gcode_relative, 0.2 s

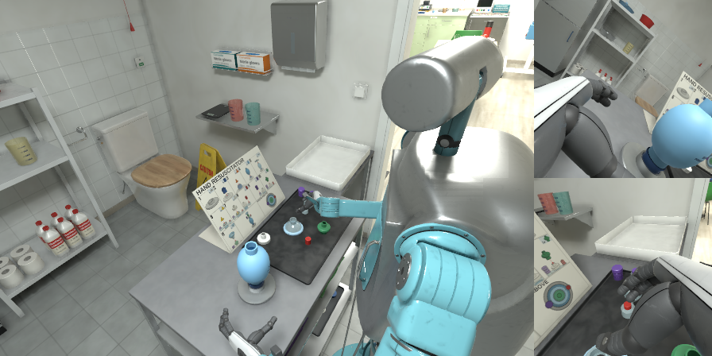R 412 -362 125, 71 -9 -69, -12 -99 0, 58, tips 15 11 124, 21 84 126, 4 85 125. L 421 152 123, 19 -97 -17, -98 -19 0, 96, tips 15 25 115, 21 -119 116, 4 -120 117. Base. Camera 147 556 936, 34 -75 -57, -93 -37 -7

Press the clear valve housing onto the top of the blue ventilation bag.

T1 G91 G1 X-7.3 Y-44.3 Z-10.0 A0.5 B0.3 C-10.2 S63.3
